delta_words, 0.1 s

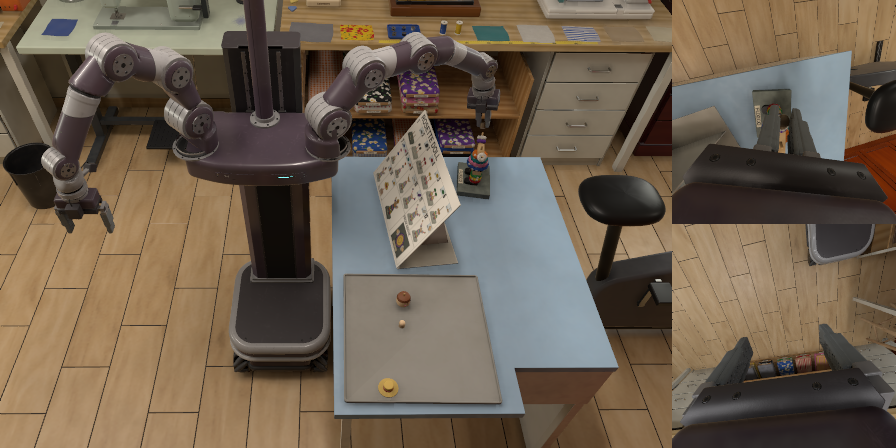R -626 1125 977, 0 100 0, 100 0 1, 94. L 503 1171 1490, 21 98 5, 92 -18 -34, 17. Base. Camera 1374, 1 75 66, 100 -1 0

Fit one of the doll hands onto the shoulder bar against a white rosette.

R right 0 tipaway 0 L right 4 down 8 away 3 tipaway 0 close 7 B500500500
